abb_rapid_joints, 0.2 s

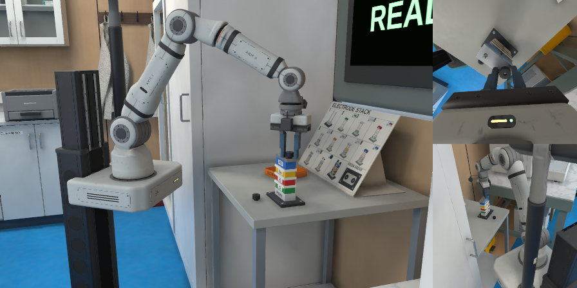R joints 0 27 94 0 59 100, 612 0 158, 0 0 -100, 99 -17 0, 30. Torso joints 484. Base. Camera 776 -1106 430, -33 92 -21, 94 34 -2
MoveAbsJ [-0.1,27.4,94.0,-0.2,58.8,99.9], vmax, fine, tool0;
g_MoveTo 29.6;
Set_torso [483.6];
Set_base [0.0,0.0,0.0];

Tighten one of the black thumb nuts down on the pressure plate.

MoveAbsJ [-0.1,27.4,94.1,-0.2,58.8,100.1], vmax, fine, tool0;
g_MoveTo 35.7;
